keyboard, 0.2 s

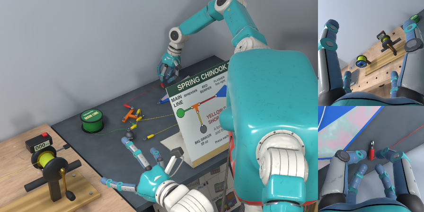R -4 1219 1953, -30 95 -7, -84 -23 50, 26, tips 0 -20 123, 20 0 123, 0 20 123, -20 0 123. L -89 827 941, -64 7 76, 76 -5 64, 126, tips 0 73 123, 73 0 123, 0 -73 123, -73 0 123. Base. Camera 1258, -1 57 82, 100 3 0

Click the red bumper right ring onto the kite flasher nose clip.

R> a4 f9 e3
